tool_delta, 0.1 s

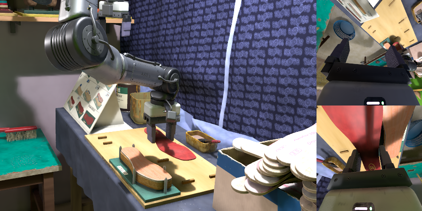R 25 377 989, 0 100 0, -92 0 -40, 49. L -156 105 1303, 0 100 0, 88 0 -48, 94. Camera 493, 1 27 96, 100 -5 0

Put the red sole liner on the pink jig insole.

R502550500500500500497 L500500500500500500500
